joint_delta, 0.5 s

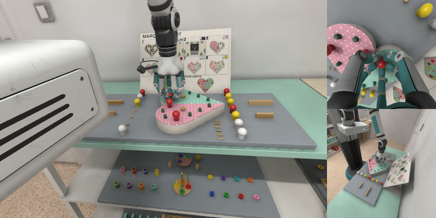R joints -3 48 102 0 29 9, 584 32 885, 1 0 -100, 99 -10 1, 25, tips 0 -20 145, 20 -6 145, 12 17 145, -11 17 145, -19 -6 146. Torso joints 799. Base. Camera 58 -228 1179, 75 42 -52, 45 -89 -8

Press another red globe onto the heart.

R449480465498555571506t500498501i503499501m501502501r498502501l497499501 B500500500
